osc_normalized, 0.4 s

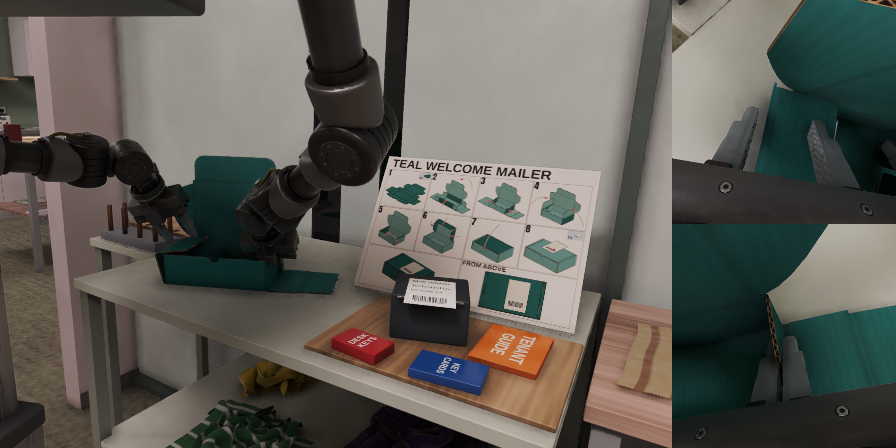R 613 -113 23, 68 3 -73, 5 -100 0, 2. L 596 106 81, 54 -19 -82, 5 -96 26, 48. Base. Camera -385 -404 350, 96 16 -22, 17 -99 3

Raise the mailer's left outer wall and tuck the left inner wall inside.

[0.000, 0.000, 0.000, 0.000, 0.000, 0.000, 0.99, -0.003, -0.142, -0.075, 0.305, -0.117, 0.024, 0.13, 0.000, 0.000, 0.000]
